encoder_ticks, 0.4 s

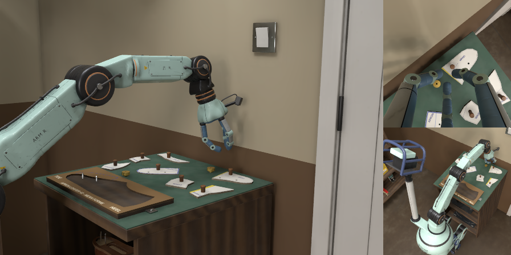R joints 4 32 46 -12 71 157, 692 -100 95, 28 -23 -93, -91 -37 -18, 22, tips 0 -19 147, 17 9 146, -17 10 146. Torso joints 51. Base. Camera -320 -1043 414, 67 72 -19, 73 -68 0
2097,2417,2567,1915,2857,3840,22,0,-19,147,17,9,146,-17,10,146,51,0,0,2048

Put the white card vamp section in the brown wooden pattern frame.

2111,2423,2604,1919,2813,3835,23,0,-18,146,17,10,146,-17,10,146,51,0,0,2048
